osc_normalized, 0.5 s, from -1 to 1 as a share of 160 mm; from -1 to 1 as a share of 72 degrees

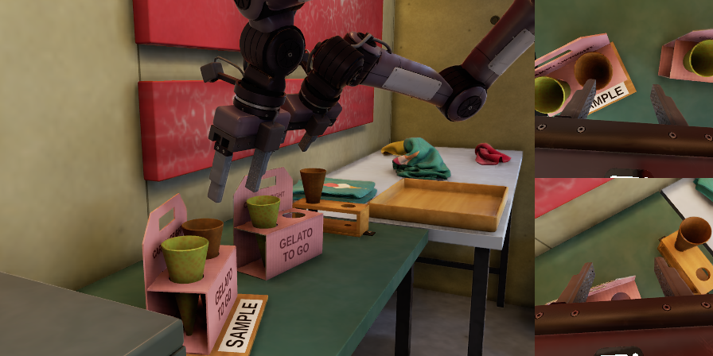R 578 -93 207, 52 -43 -74, -63 -78 1, 76. L 593 168 182, 32 -14 -94, -39 -92 0, 70. Base. Camera 354 839 334, 27 -94 -19, -96 -27 -1

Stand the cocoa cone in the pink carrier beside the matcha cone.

[-0.172, -0.626, -0.198, -0.003, 0.003, -0.226, -0.39, 0.000, -0.002, 0.001, 0.000, 0.000, 0.000, -0.27, 0.000, 0.000, 0.000]
